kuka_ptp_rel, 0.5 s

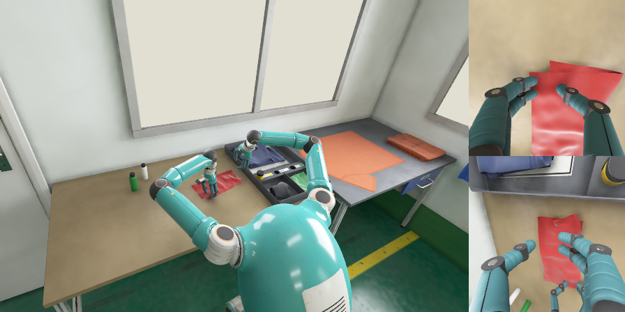R joints 134 67 -80 104 88 -81 -119, 596 -125 923, 41 6 -91, -90 -12 -41, 35, tips 0 -27 145, 12 26 147, -12 26 147. L joints 122 54 -75 96 -83 91 83, 533 81 822, 0 0 -100, 97 23 0, 29, tips 0 24 145, 12 -23 147, -12 -23 147. Torso joints 303. Base. Camera -362 509 1727, 70 -45 -55, -49 -87 8

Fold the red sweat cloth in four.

L: PTP_REL {A1 -0.36, A2 -0.04, A3 -0.14, A4 0.15, A5 -0.32, A6 -0.33, A7 0.07}
